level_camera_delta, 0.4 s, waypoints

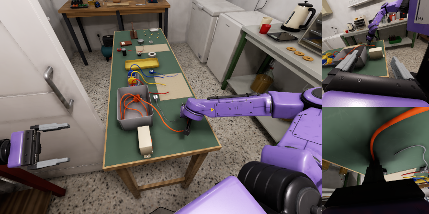R 142 574 457, 7 85 52, -99 0 13, 4. L -299 401 212, 94 17 29, 20 40 -90, 94. Base. Camera 591, 0 74 67, 100 0 0

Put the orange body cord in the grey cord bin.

R500480500499500501497 L500500502500500500500 B500500500
